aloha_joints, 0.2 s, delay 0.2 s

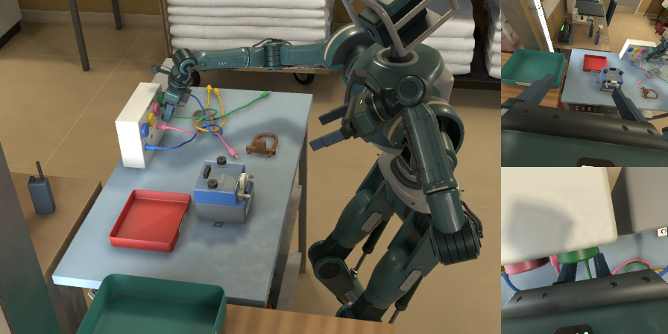R joints 54 54 -42 79 -126 85 38, 573 -454 67, 32 -15 -94, -43 -90 0, 28. L joints 62 73 8 141 -78 95 32, 315 252 402, 78 -35 -51, -47 -88 -12, 110. Torso joints 384. Base. Camera 718 1364 1189, -17 -78 -60, -97 25 -4
[1.077, 1.281, 0.141, 2.452, -1.354, 1.657, 0.561, 1.00, 0.942, 0.947, -0.737, 1.372, -2.203, 1.489, 0.657, 0.26, 0.384, 0.000, 0.000, 0.000]

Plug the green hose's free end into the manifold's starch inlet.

[1.079, 1.281, 0.140, 2.453, -1.354, 1.656, 0.561, 1.00, 0.891, 1.078, -0.683, 1.629, -2.164, 1.627, 0.921, 0.26, 0.384, 0.000, 0.000, 0.000]
